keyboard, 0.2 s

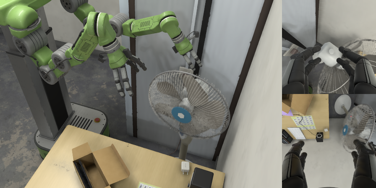R -29 760 808, 46 87 -17, 34 0 94, 126, tips 18 -74 147, 18 74 147, -18 74 147, -18 -74 147. L 257 906 1084, 55 82 -14, 13 -25 -96, 47, tips 18 33 147, 18 -30 147, -18 -30 147, -18 30 147. Camera 1946, 0 72 70, 100 0 0

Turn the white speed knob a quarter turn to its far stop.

L> d15 f26 s11 k2 q2 j1 x18 thumb 0 -5 -1 index 0 8 -2 middle 0 7 -2 ring 0 -7 -2
